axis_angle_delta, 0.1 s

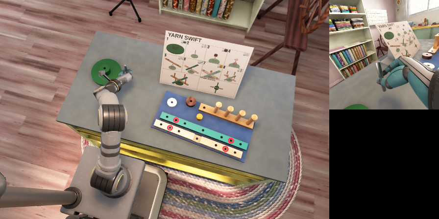R 580 126 124, 75 34 -56, 42 -91 1, 0, tips 13 31 104, 13 51 105, 6 37 53. Base. Camera 44 -230 1184, 34 10 -94, 27 -96 0

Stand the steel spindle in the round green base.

position: 0.8 7.4 0.1; rotation: 0.07 0.02 1.00 6.0; thumb: 0.0 0.8 -0.3; index: 0.1 -0.7 -0.3; middle: 0.0 0.0 0.0
base: 0.0 0.0 0.0
